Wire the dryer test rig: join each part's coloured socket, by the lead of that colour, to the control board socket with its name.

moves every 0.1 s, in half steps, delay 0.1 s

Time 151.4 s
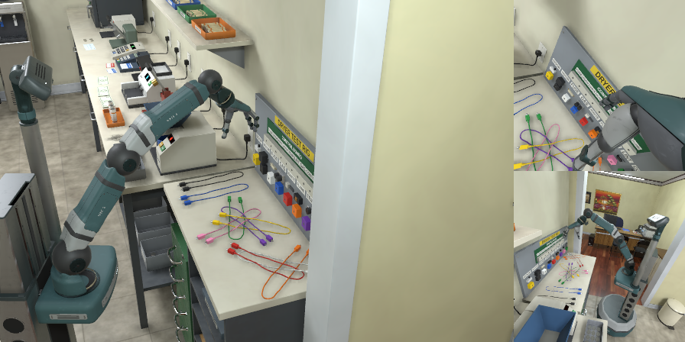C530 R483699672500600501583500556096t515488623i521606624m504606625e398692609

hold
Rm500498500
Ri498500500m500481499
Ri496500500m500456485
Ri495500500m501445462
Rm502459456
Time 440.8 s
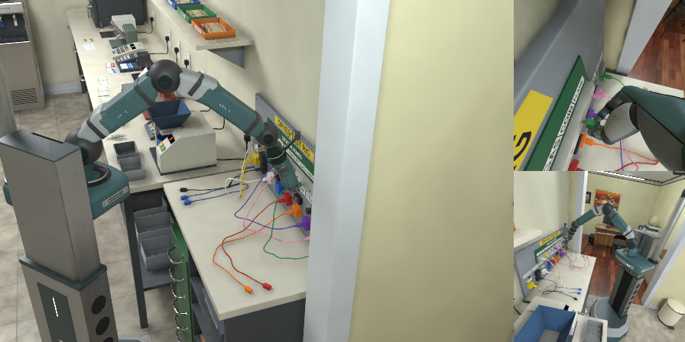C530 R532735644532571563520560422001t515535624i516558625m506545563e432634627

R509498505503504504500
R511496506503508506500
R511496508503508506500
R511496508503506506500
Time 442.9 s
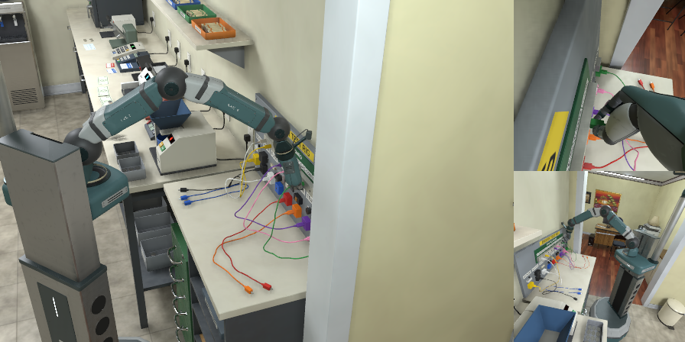C530 R535734646531572562503564423000t509541622i516562626m506545563e436639628

R500502500496484484500
R498502498496486484500
R498502498496490488500
hold
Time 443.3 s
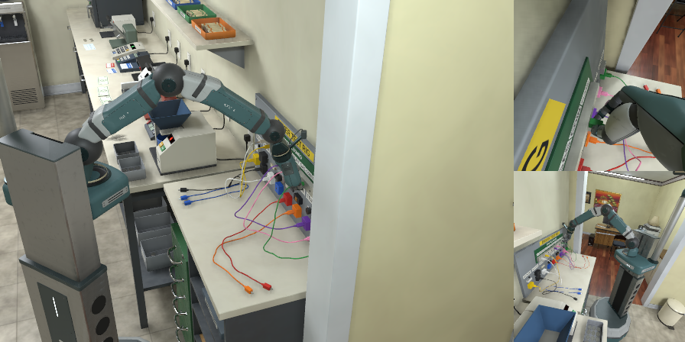C530 R535734646532571563515562423000t511540623i516561626m506545563e434637628

R500500500500498498500
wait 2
Rt503513495i502483494
Rt500501500i500500501
Rt500498500i500502500
Rt500496500i500504500
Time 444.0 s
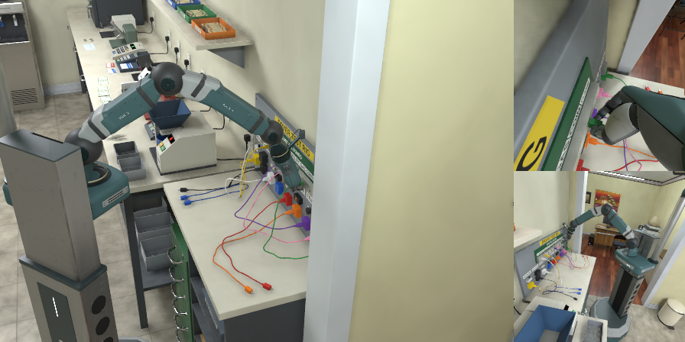C530 R534734646533571563517561423001t511538623i516563627m506545563e434636628

Rt502492500i500505499m500500502
Rt503490501i499504499m500499505
Rt503493501i499501499m500500506
Rm500500506
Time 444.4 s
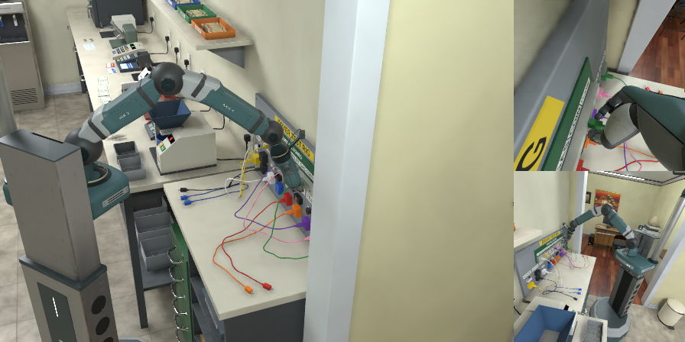C530 R535734646532571563517561423012t514528624i516567626m506544568e434636628

R495492495
R488480486500502500500i500499500
R471470482500502502500m500500502
R452468487499502508500m500500502
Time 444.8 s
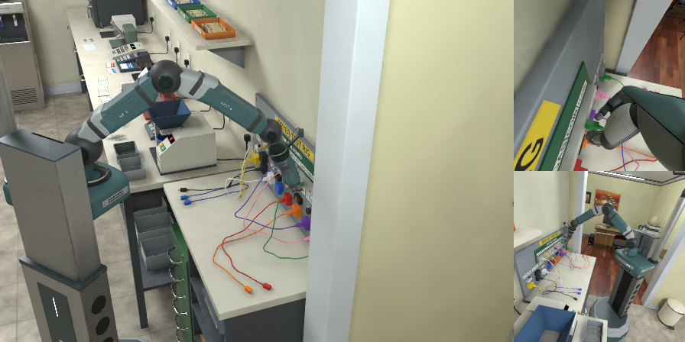C530 R532731643533571563516561422013t515527624i516567625m506544571e431632627

R434486506498500516500m500500502
R424516534499496522500m500500502
R419538553498494527500
R418544559496492529500
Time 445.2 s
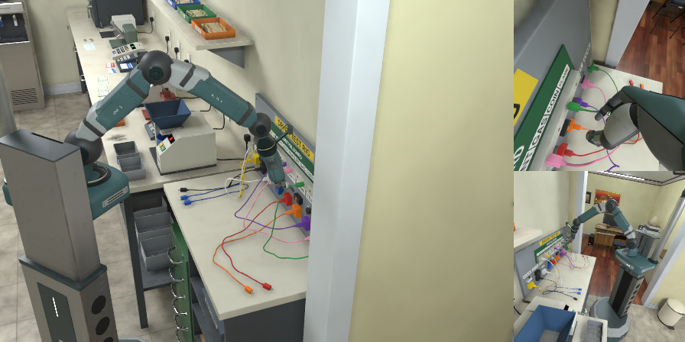C530 R516733649521575562509562422013t515527624i516566625m506544574e426627629

R418544559496490529500
R418544559494490529500
R416544559494488529500
R418544559492488527500
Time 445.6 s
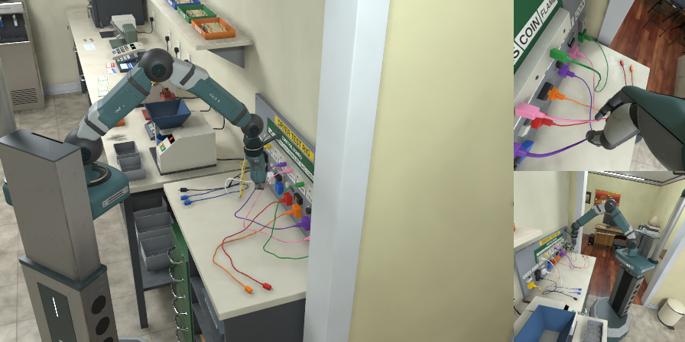C530 R499741659503579561502561421013t515527624i516566625m506544574e425628634

R418544559492488527500
R418544557490486528500
R419542557490484526500
R419542557490484526500
